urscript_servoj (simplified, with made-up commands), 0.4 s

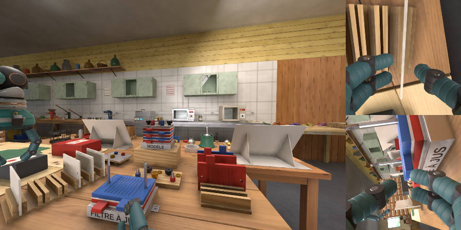R joints 44 26 -76 108 -49 -53 -88, 436 100 68, 82 57 -8, -10 1 -100, 14, tips 0 -16 143, 12 16 145, -12 16 145. L joints 63 67 -31 66 74 -102 -24, 536 487 154, 2 0 -100, -87 50 -2, 24, tips 0 21 146, 12 -19 146, -12 -20 147. Torso joints 471. Base. Head 1 1. Camera 198 1 292, 100 1 -3, 1 -100 0
right: servoj([0.7699, 0.4587, -1.3315, 1.8932, -0.8612, -0.9198, -1.5274])
right: rq_move(227)
right: set_thumb([0.000, -0.016, 0.143])
right: set_index([0.012, 0.016, 0.145])
right: set_middle([-0.012, 0.016, 0.145])
left: servoj([1.1041, 1.1780, -0.5367, 1.1438, 1.2843, -1.7717, -0.4134])
left: rq_move(207)
left: set_thumb([0.000, 0.021, 0.146])
left: set_index([0.012, -0.019, 0.146])
left: set_middle([-0.012, -0.020, 0.147])
set_torso([0.471])
set_base([0.000, 0.000, 0.0000])
set_head([0.0143, 0.0252])

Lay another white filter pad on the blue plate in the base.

right: servoj([0.7571, 0.4670, -1.3376, 1.9187, -0.8701, -0.9319, -1.5369])
right: rq_move(208)
right: set_thumb([0.000, -0.022, 0.145])
right: set_index([0.012, 0.021, 0.146])
right: set_middle([-0.012, 0.021, 0.146])
left: servoj([1.1023, 1.1785, -0.5363, 1.1466, 1.2842, -1.7704, -0.4106])
left: rq_move(210)
left: set_thumb([0.000, 0.019, 0.146])
left: set_index([0.012, -0.018, 0.146])
left: set_middle([-0.012, -0.018, 0.147])
